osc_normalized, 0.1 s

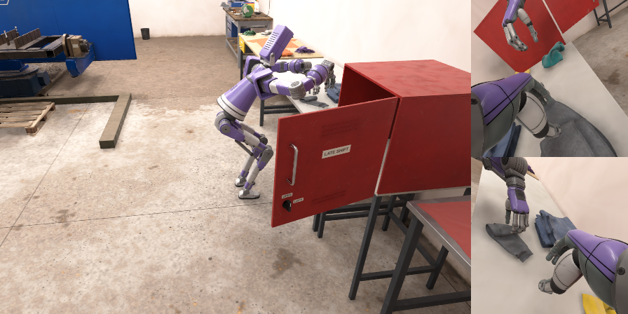R 510 -246 993, 6 7 -100, 64 76 9, 42, tips 15 18 125, 21 75 125, 4 75 126, -12 76 122. L 492 -21 885, 5 -18 -98, -23 96 -18, 48, tips 15 -15 124, 21 -78 125, 4 -78 125, -13 -79 122. Base. Camera -467 -2408 1742, 13 86 -50, 99 -15 0

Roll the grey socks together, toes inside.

[0.000, 0.000, 0.000, 0.000, 0.000, 0.000, 0.13, 0.000, 0.000, 0.000, 0.000, 0.000, 0.000, 0.000, 0.000, 0.000, 0.000, 0.000, 0.000, -0.006, 0.036, 0.023, -0.032, -0.011, 0.000, -0.07, 0.000, 0.000, 0.000, 0.000, 0.000, 0.000, 0.000, 0.000, 0.000, 0.000, 0.000, 0.000, 0.000, 0.000, 0.000]
